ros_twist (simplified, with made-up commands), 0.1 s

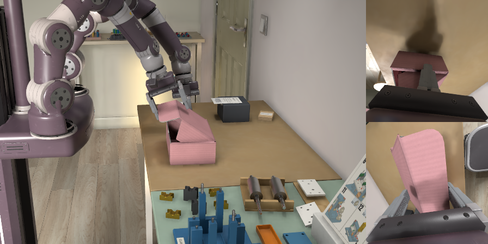R 412 24 144, 35 -1 -94, -94 3 -35, 94. L 481 120 85, 13 -27 -95, 99 2 13, 0. Base. Camera 302 -1457 646, 9 93 -34, 100 -10 1

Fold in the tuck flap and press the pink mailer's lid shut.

right_twist: {linear: {x: -0.057, y: 0.004, z: 0.154}, angular: {x: -0.01, y: -0.07, z: 0.02}}
right_gripper: {position: 0.091}
left_twist: {linear: {x: 0.000, y: 0.000, z: 0.000}, angular: {x: 0.00, y: 0.00, z: 0.00}}
left_gripper: {position: 0.000}
cmd_vel: {linear: {x: 0.000, y: 0.000}, angular: {z: 0.00}}
